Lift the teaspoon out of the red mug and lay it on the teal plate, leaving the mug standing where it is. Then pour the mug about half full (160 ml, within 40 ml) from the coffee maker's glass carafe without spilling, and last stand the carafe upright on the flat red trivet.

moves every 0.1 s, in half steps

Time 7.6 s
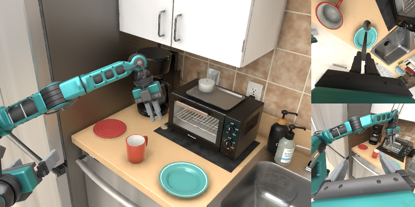C530 R430632399510525596594467499094e424689325 L508652478534591475592462489015e422625471

L523514482528564482500
L515528487527566484500
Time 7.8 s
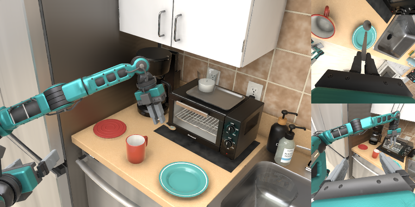C530 R430632399510525596594467499094e424689325 L510654477534591476583459463015e424627473

L511538490527568484500
L507546494527568484500
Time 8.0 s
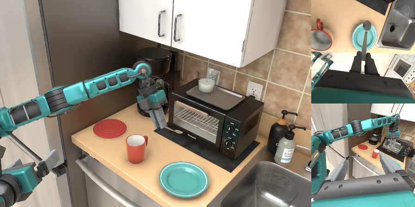C530 R430632399510525596594467499094e424689325 L511659476534591476568459439015e424629472

L506548496528566486500
L506548496529566484500
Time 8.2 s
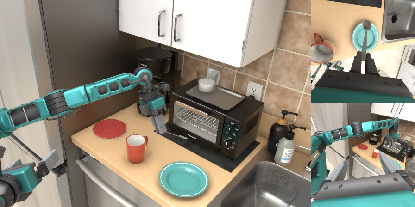C530 R430632399510525596594467499094e424689325 L512664475533592478548464420015e425630469

L506552496529568484500
L505558493528568486500e503510479
